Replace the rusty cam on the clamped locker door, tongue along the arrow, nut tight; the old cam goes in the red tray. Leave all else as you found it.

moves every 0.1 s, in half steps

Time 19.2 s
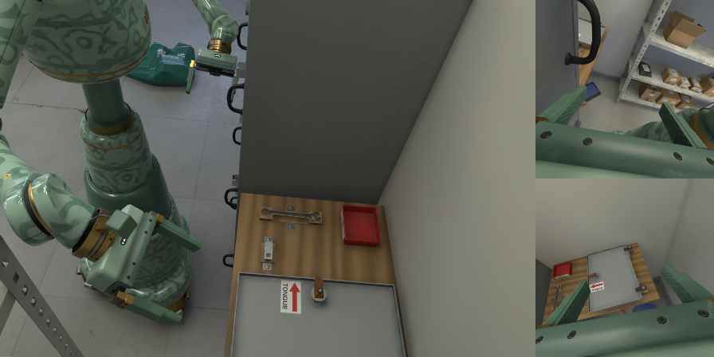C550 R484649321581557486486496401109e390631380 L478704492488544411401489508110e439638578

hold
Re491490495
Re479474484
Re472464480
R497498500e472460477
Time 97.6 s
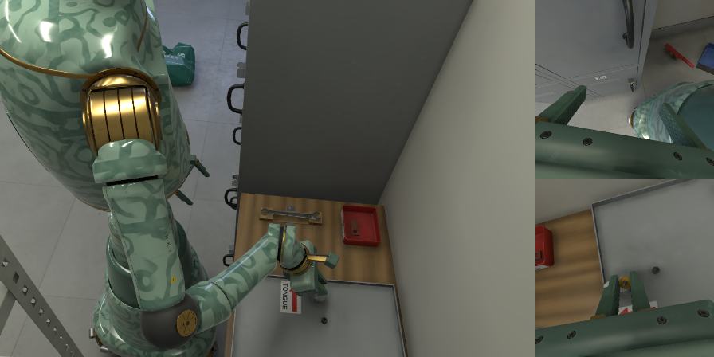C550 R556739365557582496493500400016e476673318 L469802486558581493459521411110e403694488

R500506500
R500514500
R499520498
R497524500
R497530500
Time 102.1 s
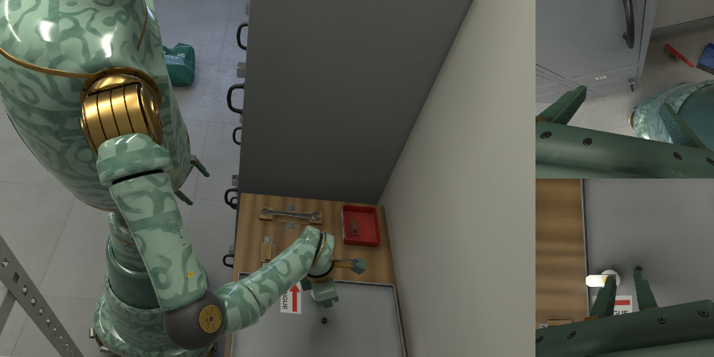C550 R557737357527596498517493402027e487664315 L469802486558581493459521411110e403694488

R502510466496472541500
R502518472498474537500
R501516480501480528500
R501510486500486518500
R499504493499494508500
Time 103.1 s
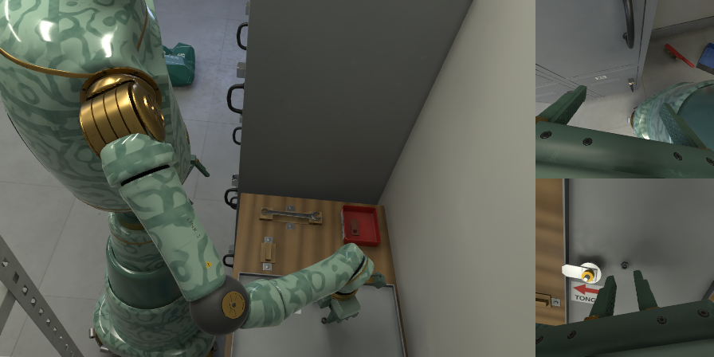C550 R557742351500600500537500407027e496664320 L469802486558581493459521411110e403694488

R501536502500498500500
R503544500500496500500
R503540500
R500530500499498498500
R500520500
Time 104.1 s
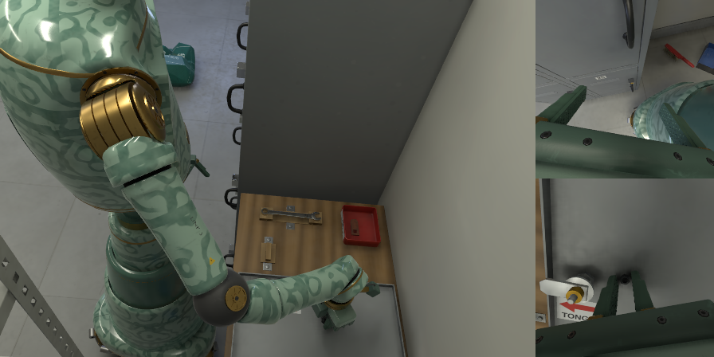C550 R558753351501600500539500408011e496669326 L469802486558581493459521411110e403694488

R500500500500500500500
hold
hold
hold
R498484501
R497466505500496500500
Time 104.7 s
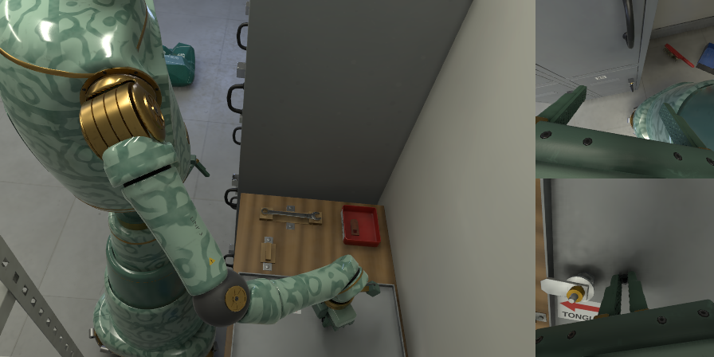C550 R558752351500600500539500408011e496668325 L469802486558581493459521411110e403694488

R495448515500490500500
R491438529500482500500
R487452549500472503500
R486474560500466503500e506508513
R488492547500472500500
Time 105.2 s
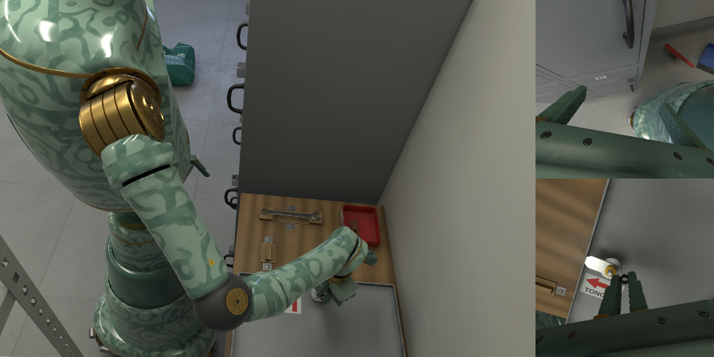C550 R555740361500600500557500418011e497666323 L469802486558581493459521411110e403694488

R492502528500484500500
R495504512500492500500
R498502504
hold
hold
R500500500
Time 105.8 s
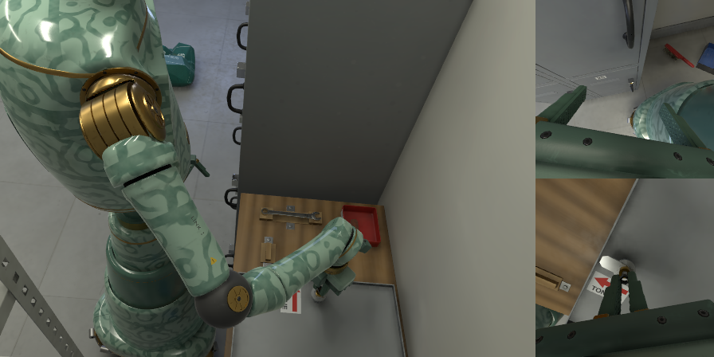C550 R554740365500600499564499423011e497667324 L469802486558581493459521411110e403694488

R501502502
R501506502501500502500
R501508502
R500506500
R500504500
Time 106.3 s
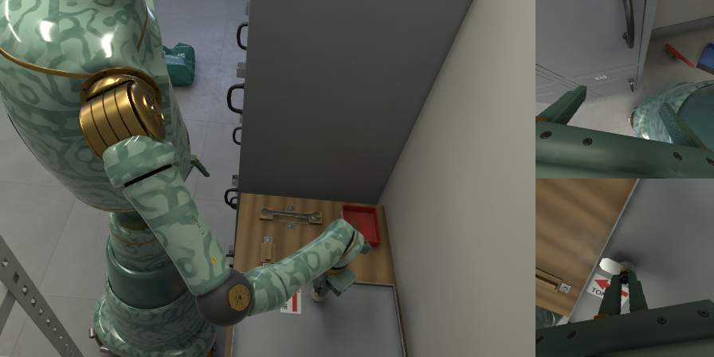C550 R554742365500600500564500423011e497668325 L469802486558581493459521411110e403694488

R500502500
hold
hold
R500502500500550500500
R500502500500598500500
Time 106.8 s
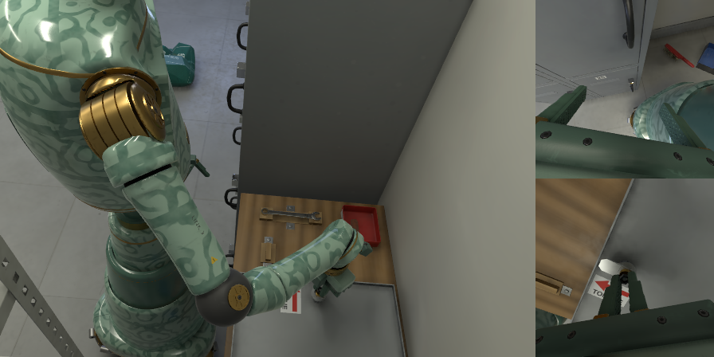C550 R554742365500600500552500414011e497668326 L469802486558581493459521411110e403694488

R500502500500614500500
R500500500500616500500
R500500500500616500500
R500500500498616501500
R500500500498614501500e492514509
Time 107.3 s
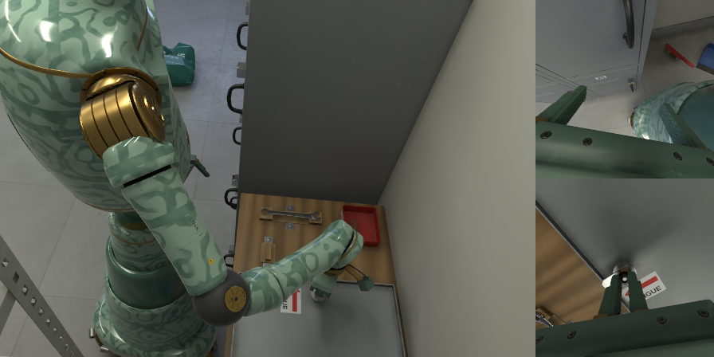C550 R554742365500600500448500415011e496669326 L469802486558581493459521411110e403694488

R500500500498614501500
R500500500498616501500
R500500500498616501500
R500500500500614500500
R500500500500614500500
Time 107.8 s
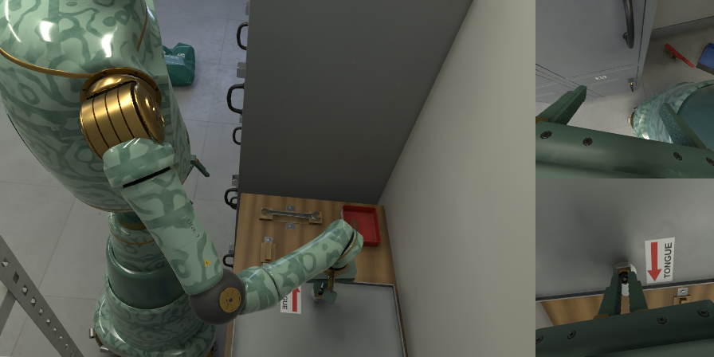C550 R554742365500600500400500496011e494672328 L469802486558581493459521411110e403694488

R500500500500616500500
R500500500500616500500e492514512
R500500500498614501500
R500500500500614500500
R501500502500616500500
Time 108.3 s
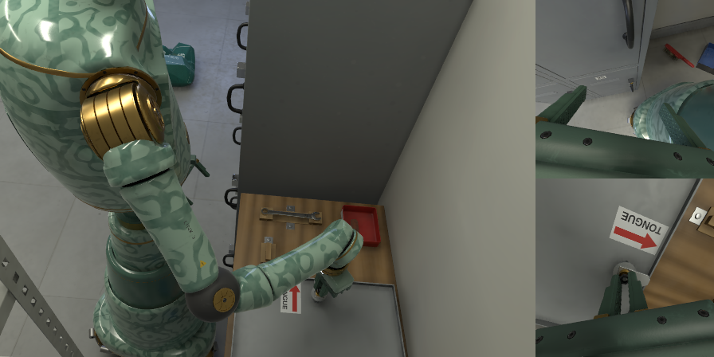C550 R554742365500600500459500591011e492675330 L469802486558581493459521411110e403694488

R501500502500616500500
R501498502500614500500
R501498502500614500500e490516516
R501498502500614500500
R501498502500616500500
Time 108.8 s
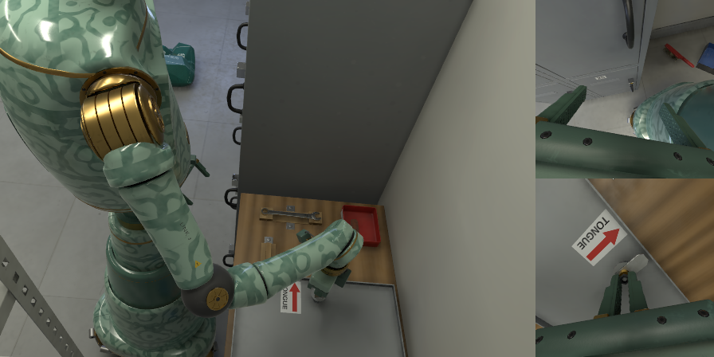C550 R554742365500600500563500578011e490679334 L469802486558581493459521411110e403694488

R501498502500614500500
R503498500500606500500
R503494500500568500500
R503492500
hold
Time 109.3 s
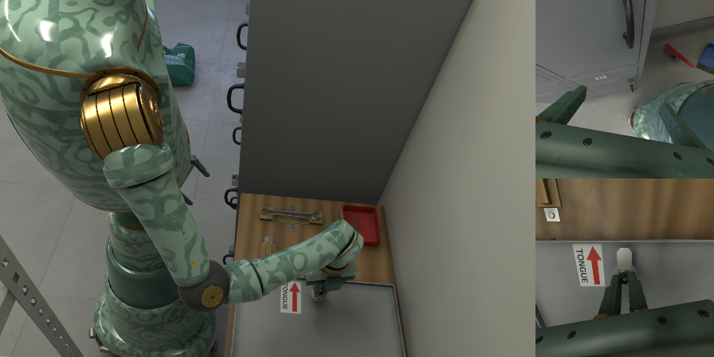C550 R554742365499600500599501516011e488682337 L469802486558581493459521411110e403694488

hold
R503494500
R503496500502500499510
R503496500502500499508
R501498502
hold
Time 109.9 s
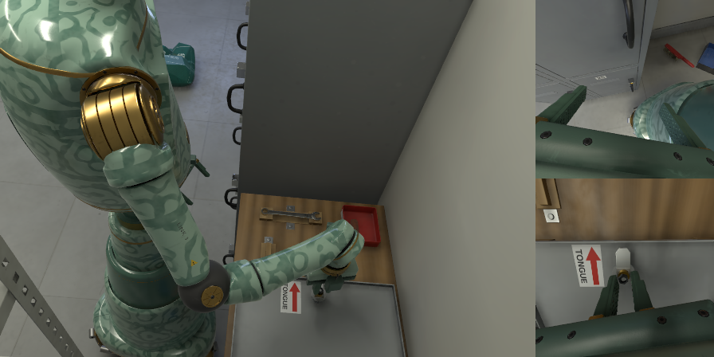C550 R555742365500600501599500516019e488681337 L469802486558581493459521411110e403693488

R500500500500492500500
R499500498500452500500
R499500498500408500500
R498500501500388500500
R498500501500384500500
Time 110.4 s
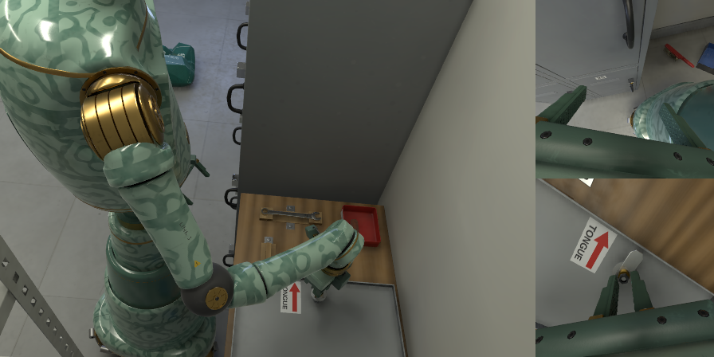C550 R554742365500600500566500575019e490679334 L469802486558581493459521411110e403694487

R500500500500386500500
R500500500500386500500
R498498501502384499500
R499498498502384499500e505492490
R500500500500384500500
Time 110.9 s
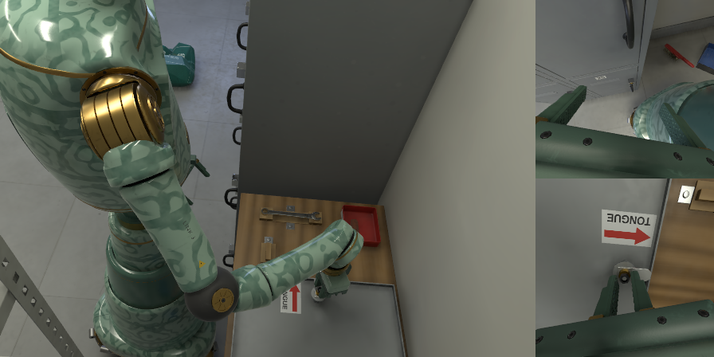C550 R554742365500600500464500593019e492676330 L469802486558581493459521411110e403694488

R500500500500386500500
R500498500500386500500
R500500500500386500500
R499500498500386500500
R499498498500384500500
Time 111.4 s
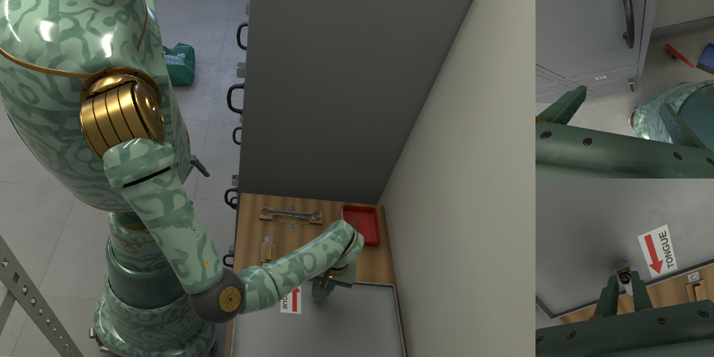C550 R555742365500600500403500522019e494672328 L469802486558581493459521411110e403694488

R498498501502384499500
R498500501502386499500e502496496
R500500500500386500500
R500500500500386500500
R500498500500386500500
